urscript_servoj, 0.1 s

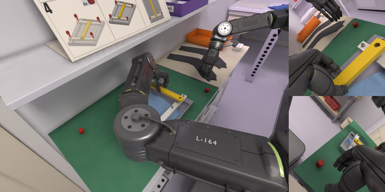R joints 111 73 -118 115 126 -62 -67, 399 -238 84, 0 0 -100, -10 99 0, 36, tips 12 15 105, 17 64 105, 4 63 105, -11 64 103, -24 65 92. L joints 86 26 -89 83 111 -59 -44, 525 -7 73, 1 -1 -100, 7 100 0, 20, tips 13 -19 105, 18 -52 106, 4 -52 105, -11 -50 103, -23 -47 92. Torso joints 620. Base. Camera 234 429 522, 50 -53 -69, -76 -65 -6
servoj([1.9440, 1.2756, -2.0632, 2.0120, 2.2041, -1.0795, -1.1673]) # right
rq_move(140) # right
set_thumb([0.012, 0.015, 0.105]) # right
set_index([0.017, 0.064, 0.105]) # right
set_middle([0.004, 0.063, 0.105]) # right
set_ring([-0.011, 0.064, 0.103]) # right
set_little([-0.024, 0.065, 0.092]) # right
servoj([1.5014, 0.4563, -1.5599, 1.4517, 1.9414, -1.0357, -0.7750]) # left
rq_move(192) # left
set_thumb([0.013, -0.019, 0.105]) # left
set_index([0.018, -0.052, 0.106]) # left
set_middle([0.004, -0.052, 0.105]) # left
set_ring([-0.011, -0.050, 0.103]) # left
set_little([-0.023, -0.047, 0.092]) # left
set_torso([0.620])
set_base([0.000, 0.000, 0.0000])

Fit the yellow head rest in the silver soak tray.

servoj([1.9458, 1.2754, -2.0682, 2.0110, 2.2042, -1.0772, -1.1696]) # right
rq_move(139) # right
set_thumb([0.012, 0.014, 0.105]) # right
set_little([-0.023, 0.065, 0.091]) # right
servoj([1.4830, 0.5433, -1.5368, 1.4577, 1.9600, -1.0759, -0.8448]) # left
rq_move(237) # left
set_thumb([0.012, -0.031, 0.103]) # left
set_index([0.017, -0.046, 0.104]) # left
set_middle([0.004, -0.051, 0.105]) # left
set_ring([-0.010, -0.046, 0.101]) # left
set_base([0.000, 0.000, -0.0005])
